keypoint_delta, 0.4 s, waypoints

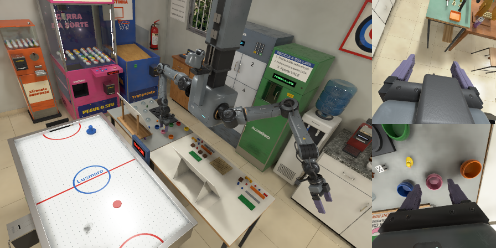R -51 1264 1592, 0 100 0, 64 0 -77, 66. L 814 869 612, 48 71 -52, -74 0 -68, 94. Base. Camera 1322, 8 60 80, 99 -13 0

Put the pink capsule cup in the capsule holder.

R499534500501500499501500499 L500500500 B500500500
